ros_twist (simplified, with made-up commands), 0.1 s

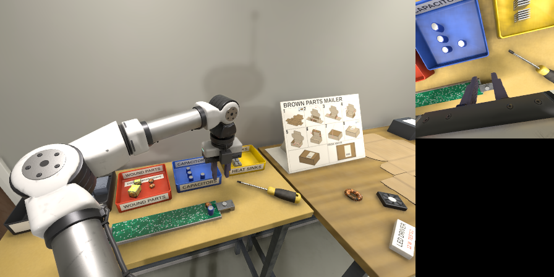R 685 -154 939, 1 -1 -100, 5 -100 1, 30. Base. Camera 258 -19 1338, 84 -18 -51, -21 -98 0

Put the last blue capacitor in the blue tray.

twist: {linear: {x: -0.181, y: 0.112, z: -0.038}, angular: {x: 0.00, y: 0.00, z: 0.00}}
gripper: {position: 0.030}
cmd_vel: {linear: {x: 0.000, y: 0.000}, angular: {z: 0.00}}
